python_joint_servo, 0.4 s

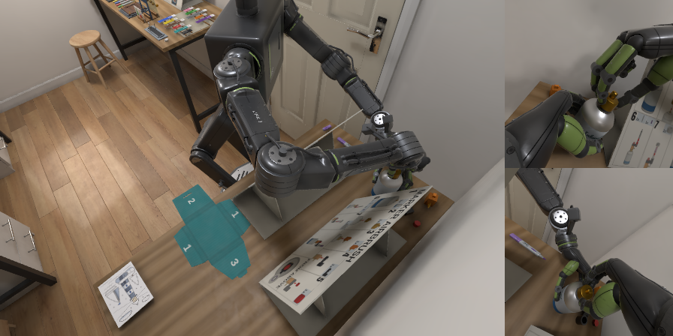R joints 92 59 -102 94 107 -46 -27, 516 -241 147, -2 0 -100, 59 81 -1, 23, tips 15 27 124, 24 65 125, 6 66 125, -10 40 63, -21 39 58. L joints 52 -2 -73 53 105 -19 14, 515 -242 68, -31 -85 -42, -94 33 1, 59, tips 16 -10 124, 21 -84 125, 4 -85 125, -12 -84 121, -28 -80 109. Torso joints 434. Base. Camera 297 -790 825, -24 55 -80, 96 27 -9
right.servo_j([1.610, 1.033, -1.779, 1.645, 1.866, -0.806, -0.467])
right.gripper.move(0.023)
right.move_thumb(0.015, 0.027, 0.124)
right.move_index(0.024, 0.065, 0.125)
right.move_middle(0.006, 0.066, 0.125)
right.move_ring(-0.010, 0.040, 0.063)
right.move_little(-0.021, 0.039, 0.058)
left.servo_j([0.899, -0.041, -1.268, 0.929, 1.831, -0.333, 0.246])
left.gripper.move(0.059)
left.move_thumb(0.016, -0.010, 0.124)
left.move_index(0.021, -0.084, 0.125)
left.move_middle(0.004, -0.085, 0.125)
left.move_ring(-0.012, -0.084, 0.121)
left.move_little(-0.028, -0.080, 0.109)
torso.move(0.434)
base.move(0.000, 0.000, 0.000)

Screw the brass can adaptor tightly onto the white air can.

right.servo_j([1.719, 1.054, -1.928, 1.863, 1.242, -0.758, 0.585])
right.gripper.move(0.008)
right.move_thumb(0.016, 0.041, 0.121)
right.move_index(0.023, 0.057, 0.123)
right.move_middle(0.006, 0.059, 0.122)
right.move_ring(-0.010, 0.040, 0.059)
right.move_little(-0.020, 0.040, 0.055)
left.servo_j([0.893, -0.044, -1.259, 0.921, 1.837, -0.338, 0.229])
left.gripper.move(0.044)
left.move_thumb(0.017, -0.032, 0.121)
left.move_index(0.021, -0.072, 0.124)
left.move_middle(0.004, -0.079, 0.124)
left.move_ring(-0.012, -0.082, 0.121)
torso.move(0.436)
